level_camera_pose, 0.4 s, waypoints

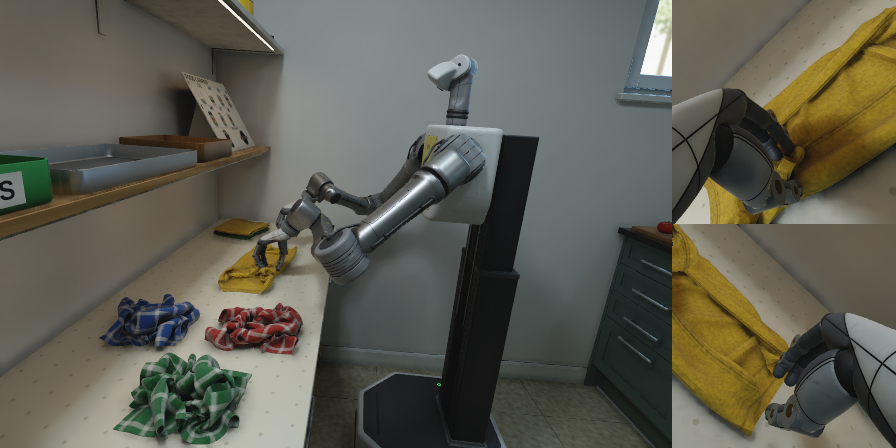R -156 437 1432, -3 100 -1, -99 -3 -14, 28, tips 15 28 134, 25 73 135, 7 73 135, -11 73 132. L -185 478 1176, -2 100 0, 97 2 -24, 31, tips 15 -28 134, 25 -75 135, 7 -75 135, -11 -74 132. Base. Camera 1313, 2 26 97, 100 -7 0
R461609608497600499401497486028t500500500i500500500m500500500r500500500 L454619544498600500597502476031t500500500i500500500m500500500r500500500 B500500500

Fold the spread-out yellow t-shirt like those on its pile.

Rt500501500i500501500 L454619544498600500597502476020t501495500i500506500m500506500r500509500
